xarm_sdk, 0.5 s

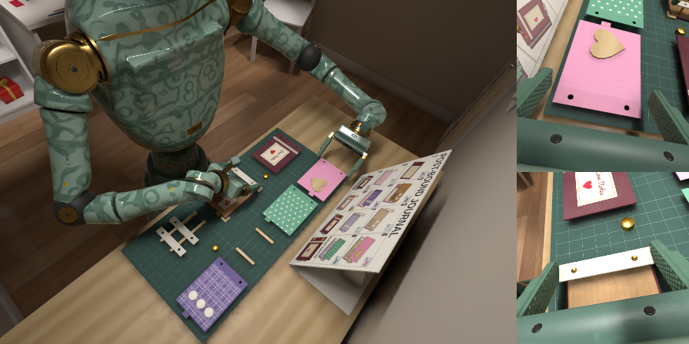R 360 9 45, 0 81 -58, 100 0 0, 104. L 540 257 48, 1 -84 -54, -100 -1 -1, 110. Base. Camera 693 -396 780, -34 49 -80, 74 66 9
right.set_servo_cartesian([360.5, 9.0, 44.5, 179.6, -54.2, 90.3])
right.set_gripper_position(800)
left.set_servo_cartesian([539.7, 256.6, 48.1, -179.4, -57.0, -90.0])
left.set_gripper_position(850)
base.move(0.0, 0.0, 0.0)

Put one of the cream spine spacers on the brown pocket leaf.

right.set_servo_cartesian([361.1, 9.4, 32.0, 179.5, -54.2, 90.2])
right.set_gripper_position(739)
left.set_servo_cartesian([540.2, 255.4, 34.1, -179.4, -57.0, -89.9])
